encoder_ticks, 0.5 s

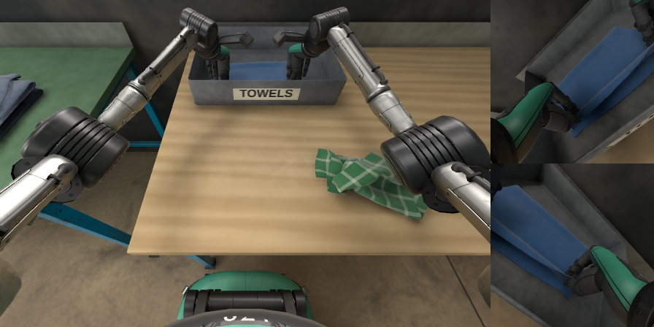R joints 74 14 -38 54 32 -67 13, 749 -153 38, 2 -1 -100, 99 14 1, 0, tips 17 35 125, 21 51 126, 7 50 126, -13 47 122, -28 49 110. L joints 77 9 -47 53 32 -66 24, 739 69 37, 2 -1 -100, -99 13 -2, 2, tips 17 -34 125, 21 -51 126, 6 -51 127, -13 -47 122, -28 -49 109. Torso joints 180. Base. Head 0 45. Camera 168 0 411, 55 0 -84, 0 -100 0
2888,2209,1614,2661,2411,1289,2193,0,17,35,125,21,51,126,7,50,126,-13,47,122,-28,49,110,2920,2147,1510,2652,2411,1295,2322,2,17,-34,125,21,-51,126,6,-51,127,-13,-47,122,-28,-49,109,180,0,0,2048,2049,2557

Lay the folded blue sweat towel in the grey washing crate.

2887,2210,1614,2663,2411,1288,2194,41,14,15,124,21,76,126,4,77,126,-13,77,123,-28,76,110,2920,2147,1510,2651,2411,1295,2321,39,15,-15,125,21,-75,126,4,-73,126,-14,-80,123,-28,-78,109,180,0,0,2048,2048,2557
